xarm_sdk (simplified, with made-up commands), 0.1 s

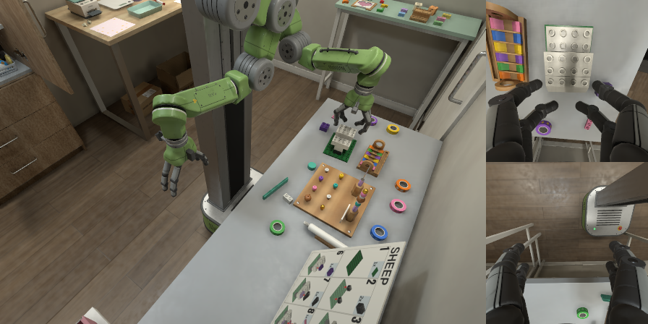R 51 -406 102, 0 0 -100, 0 100 0, 126, tips 18 -74 147, 18 74 147, -18 74 147, -18 -74 147. L 377 141 83, 0 0 -100, -100 -10 0, 77, tips 19 46 147, 18 -46 146, -18 -22 144, -18 22 144. Base. Camera 506 -731 786, -38 52 -76, 81 58 0
right.set_servo_cartesian([50.5, -406.1, 102.4, 180.0, 0.0, -179.8])
right.set_gripper_position(850)
right.move_thumb(18.4, -73.9, 146.7)
right.move_index(18.4, 73.7, 146.7)
right.move_middle(-18.4, 73.7, 146.7)
right.move_ring(-18.4, -73.7, 146.7)
left.set_servo_cartesian([377.4, 141.0, 82.8, -179.9, 0.0, -84.4])
left.set_gripper_position(516)
left.move_thumb(18.6, 46.4, 146.5)
left.move_index(18.4, -46.2, 146.2)
left.move_middle(-18.4, -21.6, 143.6)
left.move_ring(-18.4, 22.2, 143.6)
base.move(0.0, 0.0, 0.0)

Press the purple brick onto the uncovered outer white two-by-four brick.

right.set_servo_cartesian([50.3, -406.1, 102.3, 180.0, 0.1, -179.8])
left.set_servo_cartesian([377.3, 141.7, 87.4, -180.0, -0.1, -84.4])
left.set_gripper_position(580)
left.move_thumb(18.6, 50.4, 146.5)
left.move_index(18.4, -50.2, 146.2)
left.move_middle(-18.4, -45.6, 146.6)
left.move_ring(-18.4, 45.2, 146.6)
base.move(0.0, -0.1, 0.0)
